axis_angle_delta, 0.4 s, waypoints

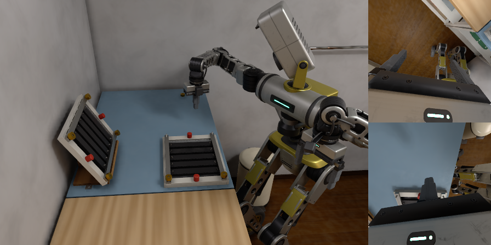R 256 -372 117, 0 0 -100, -97 25 0, 0. L 301 299 222, 0 0 -100, -7 -100 0, 110. Base. Camera 987 657 818, -46 -71 -53, -84 54 0

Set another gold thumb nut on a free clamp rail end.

right position: 0.0 0.0 0.0; gripper: 0.0
left position: 0.0 0.0 0.0
base: 0.0 0.0 -10.8
